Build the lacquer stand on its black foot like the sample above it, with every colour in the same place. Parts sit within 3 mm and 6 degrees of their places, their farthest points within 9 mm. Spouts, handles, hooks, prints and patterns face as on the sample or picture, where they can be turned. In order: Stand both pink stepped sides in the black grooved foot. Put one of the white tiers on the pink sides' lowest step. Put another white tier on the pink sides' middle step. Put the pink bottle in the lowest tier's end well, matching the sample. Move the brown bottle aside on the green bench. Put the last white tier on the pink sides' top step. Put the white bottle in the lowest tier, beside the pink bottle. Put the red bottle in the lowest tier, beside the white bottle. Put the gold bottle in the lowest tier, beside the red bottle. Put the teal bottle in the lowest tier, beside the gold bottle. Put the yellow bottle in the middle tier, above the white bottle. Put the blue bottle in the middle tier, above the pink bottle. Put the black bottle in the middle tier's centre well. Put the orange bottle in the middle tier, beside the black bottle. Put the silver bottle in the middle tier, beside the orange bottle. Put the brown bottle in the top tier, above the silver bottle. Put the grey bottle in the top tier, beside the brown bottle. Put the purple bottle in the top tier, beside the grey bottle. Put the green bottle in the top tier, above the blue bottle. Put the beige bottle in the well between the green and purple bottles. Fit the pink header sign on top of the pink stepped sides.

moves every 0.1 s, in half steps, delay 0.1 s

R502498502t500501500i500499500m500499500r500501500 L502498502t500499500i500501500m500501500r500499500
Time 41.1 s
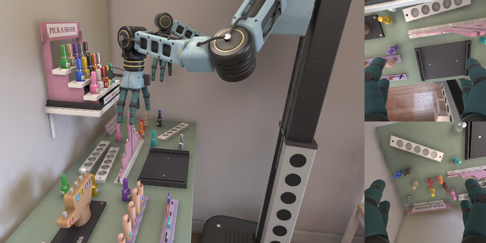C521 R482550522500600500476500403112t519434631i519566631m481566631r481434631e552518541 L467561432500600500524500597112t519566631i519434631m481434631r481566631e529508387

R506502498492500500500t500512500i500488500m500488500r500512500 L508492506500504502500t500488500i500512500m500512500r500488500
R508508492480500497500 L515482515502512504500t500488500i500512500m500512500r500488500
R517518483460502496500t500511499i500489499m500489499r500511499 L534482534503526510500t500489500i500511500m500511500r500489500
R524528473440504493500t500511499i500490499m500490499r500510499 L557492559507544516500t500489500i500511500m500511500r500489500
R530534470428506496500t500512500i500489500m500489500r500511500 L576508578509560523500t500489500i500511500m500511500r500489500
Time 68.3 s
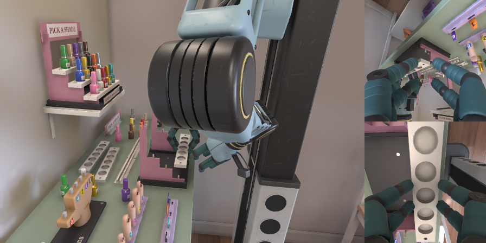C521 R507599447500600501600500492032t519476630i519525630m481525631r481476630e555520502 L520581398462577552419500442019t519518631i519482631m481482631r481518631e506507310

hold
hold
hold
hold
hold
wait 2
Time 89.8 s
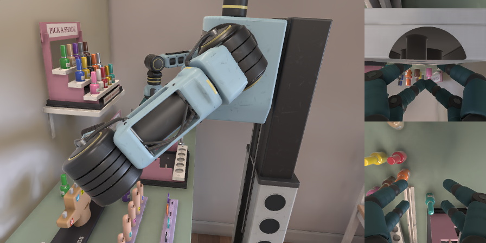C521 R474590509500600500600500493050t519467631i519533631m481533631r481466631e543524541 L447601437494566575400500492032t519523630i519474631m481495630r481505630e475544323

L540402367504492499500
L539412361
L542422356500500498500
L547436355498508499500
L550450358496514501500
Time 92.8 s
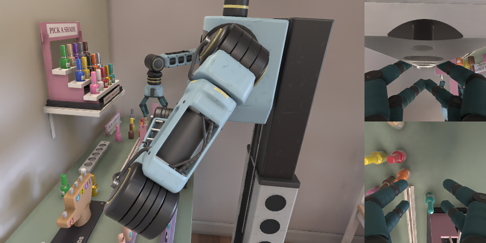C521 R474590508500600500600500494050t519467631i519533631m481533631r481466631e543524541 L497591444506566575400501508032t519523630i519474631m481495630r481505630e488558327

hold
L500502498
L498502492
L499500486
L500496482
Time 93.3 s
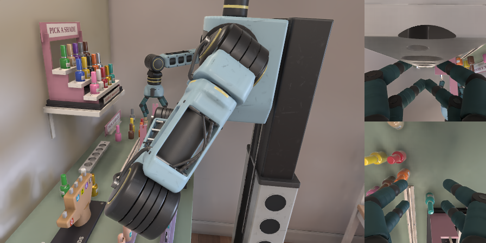C521 R474590509500600500600500493050t519467631i519533631m481533631r481466631e543524541 L497591444506566575400500508032t519523630i519474631m481495630r481505630e488558326

L500486482
L497478486
L495472495
L493472504
L498478507
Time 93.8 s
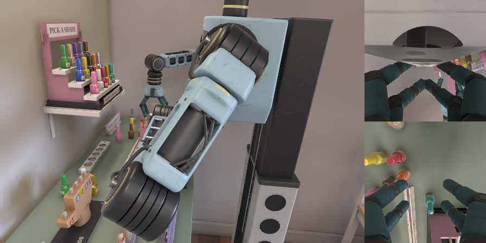C521 R474590509500600500600500493050t519467631i519533631m481533631r481466631e543524541 L496587442505565575400500507032t519523630i519474631m481495630r481505630e487556324

hold
L502494500
hold
hold
hold
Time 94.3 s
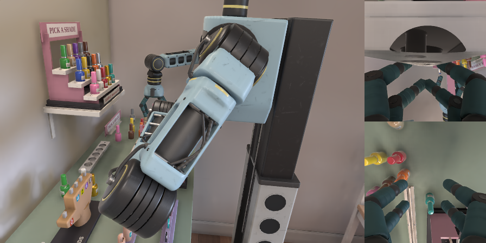C521 R474590509500600500600500493050t519467631i519533631m481533631r481466631e543524541 L496586442506565575400500507032t519523630i519474631m481495630r481505630e486556325

R501486494496500501500
R499474486490500500500
R496470466474502502500
R493476446460502504500
R491482428446502505500
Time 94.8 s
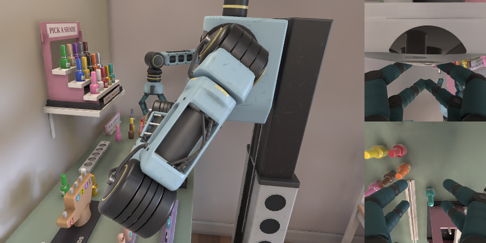C521 R474587506500600492600500493050t519467631i519533631m481533631r481466631e544525540 L495586442506565575400500507032t519523630i519474631m481495630r481505630e486556325

R489484418437502505500
R487486421439502504500
R489492429446500505500
R491504447460500505500
R497518464474500504500
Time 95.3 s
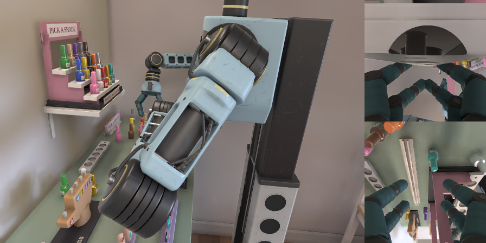C521 R472584490497589455600500492050t519467631i519533631m481533631r481466631e546532538 L495586442506565575400500507032t519523630i519474631m481495630r481505630e486556325

R500518473486500501500
R501512477
R499504478 Lt500478492i500538481
R499500480
R500498482
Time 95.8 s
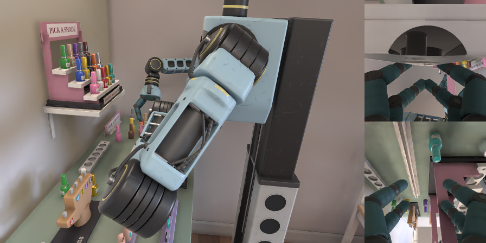C521 R471587485496585447600500492050t519467631i519533631m481533631r481466631e546535537 L495586442506565575400500507032t519523630i519474631m481495630r481505630e486556325

R502500483
R501498485
R501498487
R502498489
hold
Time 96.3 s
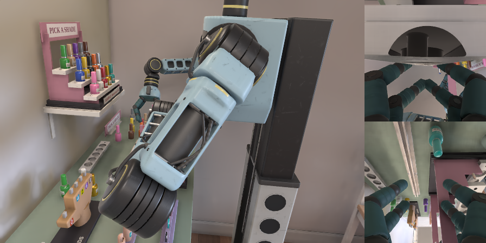C521 R471587482496585447600500492050t519467631i519533631m481533631r481466631e545535537 L495586442506565575400500507032t519523630i519474631m481495630r481505630e486556325

hold
hold
hold
Rm500501501
hold
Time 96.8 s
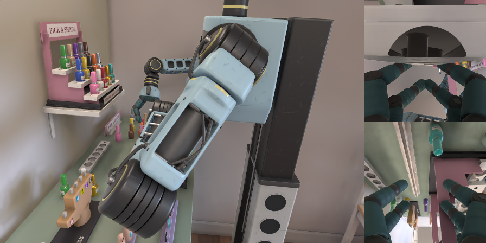C521 R471587482496585447600500492050t519467631i519533631m481533631r481466631e544535537 L495586442506565575400500507032t519523630i519474631m481495630r481505630e486556325

hold
hold
L500500500502502500500
L499502504506502499500
L496506509510502498500
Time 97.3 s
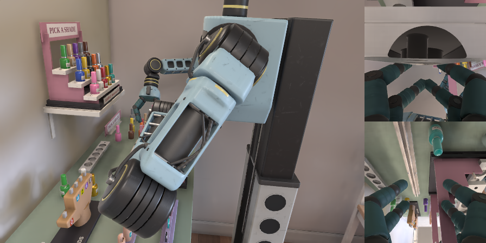C521 R471587482496585447600500492050t519467631i519533631m481533632r481466631e544535537 L495586443506565576400500508032t519523630i519474631m481495630r481505630e486556325

L496510511512502497500
L496512511512502497500
L496510509512502497500
L497506505
hold
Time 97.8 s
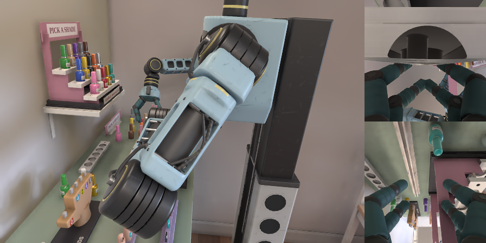C521 R471587482496585447600500492050t519467631i519533631m481534632r481466631e544535537 L494588445508559580400502509032t519523630i519474631m481495630r481505630e487556325

hold
L501500498
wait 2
L501502498
L501504498
L501506498
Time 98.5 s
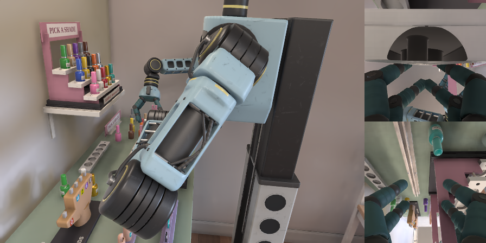C521 R471587482496585447600500492050t519467631i519533631m481534632r481466631e544535537 L494588445509558581400502509032t519523630i519474631m481495630r481505630e487556324

L501508498
L502512500
L504514499
R502498500 L504512499
R503498503 L503512497
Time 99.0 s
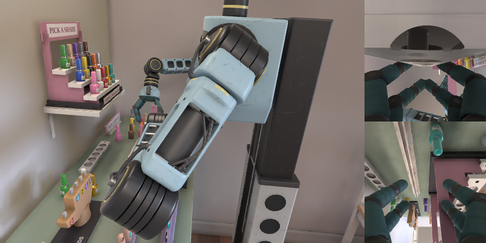C521 R471587482496585447600500492050t519467631i519533631m481534632r481466631e544535537 L494590446509558581400502509032t519523630i519475631m481495630r481505630e487557325

R502500508m500499499 L501514498
R502500510 L501514498
R502500510 L501514498
R502498510 L501512498
L501508498
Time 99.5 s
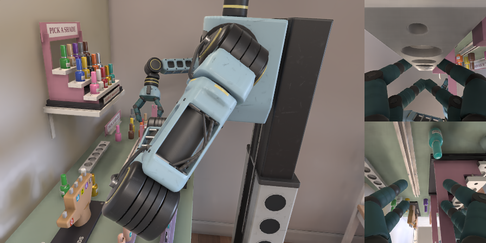C521 R471587484496585447600500492050t519467631i519533631m481533631r481466631e545535537 L494593445509558581400502509032t519523630i519474631m481495630r481505630e488557325

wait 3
L501500498
L501498496
hold
L501500496
L501502498
L501504498
L501506498
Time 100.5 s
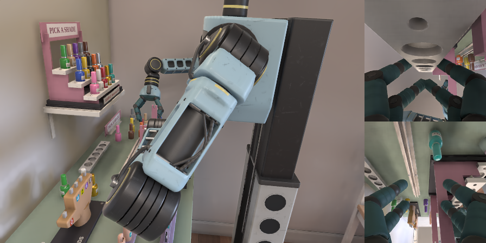C521 R471587484496585447600500492050t519467631i519533631m481533631r481466631e546535537 L494594445509558581400502509032t519523630i519474631m481495630r481505630e488557324

hold
L501506498
hold
hold
L501498498
L501492498498500499500
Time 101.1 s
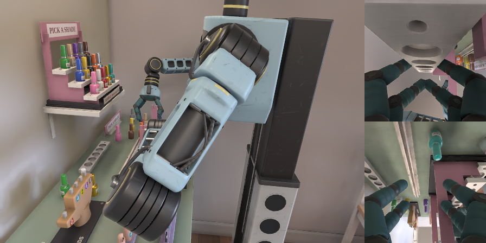C521 R471587484496585447600500492050t519467631i519533631m481533631r481466631e545535537 L494594445509558581400502509032t518523630i519474631m481495630r481505630e488557324

L501492496
hold
L501498496
L501502496
L501504498
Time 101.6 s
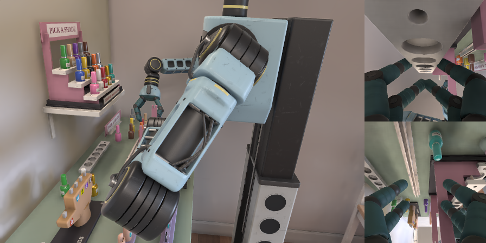C521 R471587484496585447600500492050t519467631i519533631m481533631r481466631e546535537 L494594445509559580400502509032t519523630i519474631m481495630r481505630e488557324

L501506498
L501506496
hold
L501504496
hold
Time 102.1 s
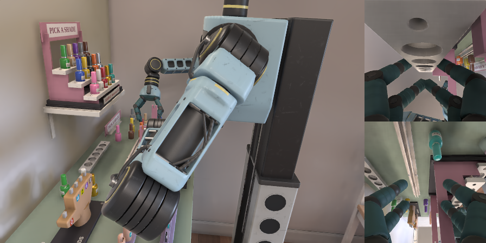C521 R471587484496585447600500492050t519467631i519533631m481533631r481466631e546535537 L494594445509559580400502509032t519523630i519474631m481495630r481505630e488557324

hold
L501502498500502500500
L501502498500502502500
hold
L501502498
L501504498
L501506498
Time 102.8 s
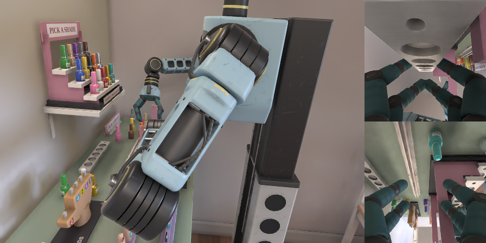C521 R471587484496585447600500492050t519467631i519533631m481533631r481466631e545535537 L494595445509559580401502510032t519523630i519474631m481495630r481505630e488557324

hold
L503502497
L503502497
hold
hold
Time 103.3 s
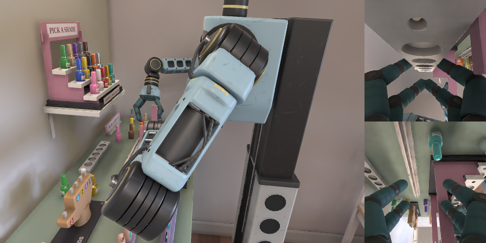C521 R471587484496585447600500492050t519467631i519533631m481533631r481466631e546535537 L494596445509559580401502510032t519523630i519475631m481495630r481505630e488557324

hold
Li501538480
hold
hold
L501498496
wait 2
L501500498
L502500500500498502500
L502502500
L502502500
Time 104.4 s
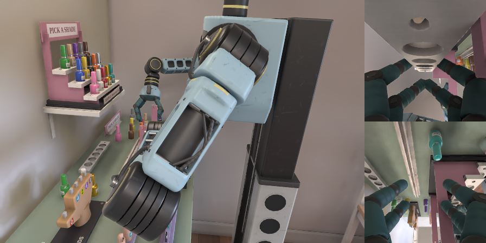C521 R471587484496585447600500492050t519467631i519533631m481533631r481466631e546535537 L494596445509559580400501510032t519523630i519475631m481495630r481505630e488557324

L501504498
hold
L501506498
L501508498
L500512498
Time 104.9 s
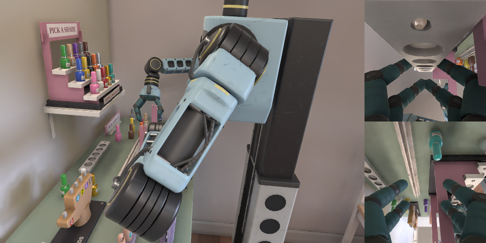C521 R471587484496585447600500492050t519467631i519533631m481533631r481466631e546535537 L494597445508559581400501509032t519523630i519475631m481495630r481505630e489557324

L500518498
hold
hold
L500504498
L501496498
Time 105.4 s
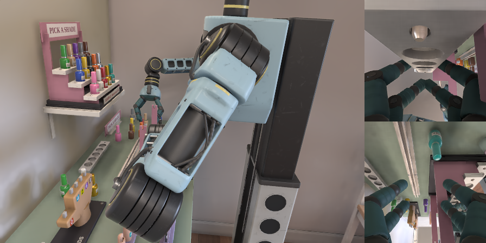C521 R471587484496585447600500492050t519467631i519533631m481533631r481466631e545535537 L494598445508558581400501509032t518523630i519475631m481495630r481505630e489557324

L501494498
hold
hold
hold
R486506510506504501500t500506500i500494500m500494500r500506500 Lt500483495i501530488m500524485r500476485
R466516522512508499500t500503500i500496500m500496500r500504500 Lt500494499i500511497m500509496r500491496
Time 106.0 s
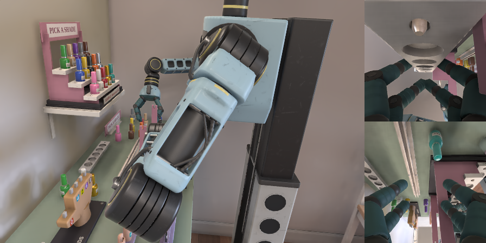C521 R471587484496585447600500492050t519467631i519533631m481533631r481466631e545535537 L494597445508559581400501509032t519523630i519475631m481495630r481505630e489557324

R439522539520512499500t500511498i500483497m500484497r500517497 Lt500501500i500499500m500499500r500501500
R419526548525516500500t500505500i500494500m500496500r500505500 Lt500503500i500497500m500497500r500503500
R396522554527522500500t500504500i500496500m500497501r500505500 Lt500504500i500495500m500495500r500505500
R383518551529526501500t500506499i500491498m500492499r500509498 Lt500514500i500487500m500476500r500524500
R380512541534522496500t500514495i500478492m500479493r500522492 Lt500510501m500476501r500524501
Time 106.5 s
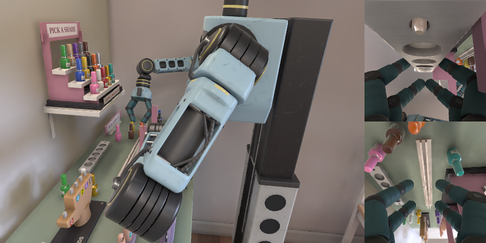C521 R459591492493591458599500484030t519476631i519523631m481523630r481477631e535535538 L494597445508559581400501509040t519527631i519471631m481492631r481509630e489557324

R389512527537516493500t500503499i500495499m500495499r500505499 L501496498t500503500i500495500m500481500
R415516512535510490500t500495502i500508502m500507502r500492502 L501480498t500497500i500503500
R443522503527506492500i500513504m500512504r500487504 L501456498i500505500
R471518499518504496500 L502424500m500498500r500502500
L500398500e476484504
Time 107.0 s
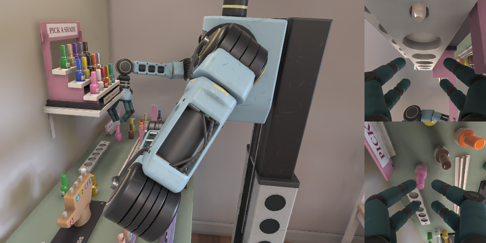C521 R438595499495598479596500474023t519479631i519519630m481519630r481481630e515544530 L494595445508559581400501509053t519533631i519465631m481468631r481532631e488557324

R498504499 L496376501496502501500e462480513
L490366500492502500500
L477372499482502500500
L462384495471502501500
L447408478457502502500
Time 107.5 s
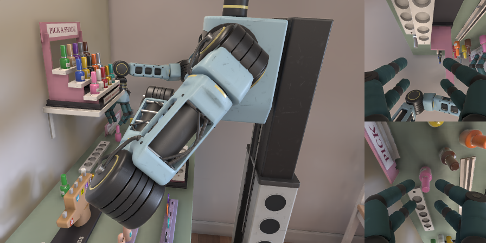C521 R437597499495598483596500473028t519478631i519522631m481522631r481478631e513545529 L492572445508562578400501510050t519533631i519466631m481467631r481533631e480552327

L435430454445502503500
L432456424440500506500
L436476398440500508500
L442496380443498510500
L446508369447498509500
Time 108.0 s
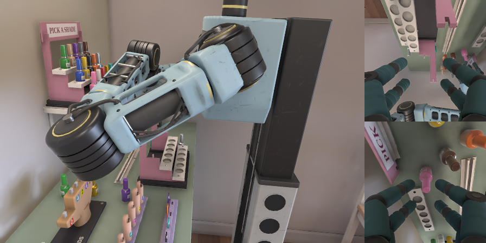C521 R437597499495598483596501473028t519478631i519522631m481522631r481478631e513545529 L479559432506587549400502509050t519533631i519466631m481467631r481533631e465535333

L451516364449498508500
L452520361450500508500
L459522362452500505500
L462528367456500504500
L471550388464500503500
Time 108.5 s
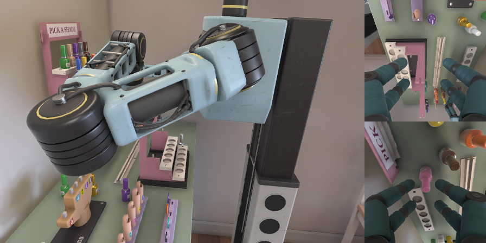C521 R437597499495598483596501473028t519478631i519522631m481522631r481478631e513545529 L470562407501598521400499509050t519533631i519466631m481467631r481533631e467528322

L478576409471500501500
L487608437480500501500
L493624461
L499614480492500500500
L502592489
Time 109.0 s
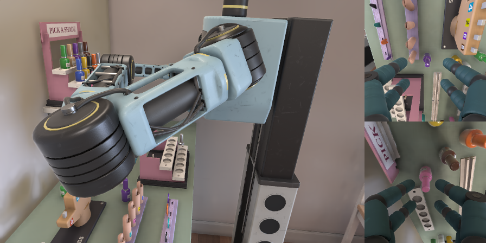C521 R437597499495598483596501473028t519478631i519522631m481522631r481478631e513545529 L465578390500600502400500509050t519533631i519466631m481467631r481533631e474529313

L503556495
L501528498
hold
hold
hold
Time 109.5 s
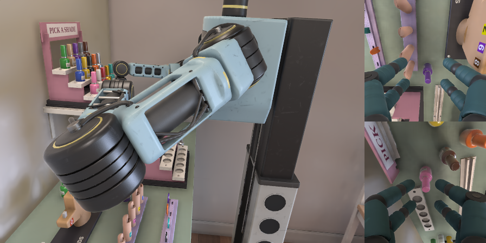C521 R437597499495598483596501473028t519478631i519522631m481522631r481478631e513545529 L465590389500600500400500509050t519533631i519466631m481467631r481533631e477533313

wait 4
R502500501
hold
hold
R502498500
hold
hold
L502500500
hold
R502500500e499496494 Le500492502
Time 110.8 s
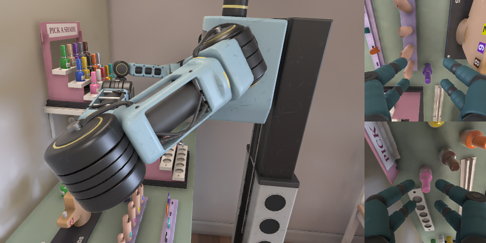C521 R437597499495598483596501473028t519478631i519522631m481522631r481478631e513545529 L465590389500600500400500509050t519533631i519466631m481467631r481533631e477533313

Re498490492 L502500500e502486501
Re498482492 Le502480501
Re498478490 L502502500e505478503
R501500498e500474490 Le505474503
R502500500500500500500e499470488 Le507470502
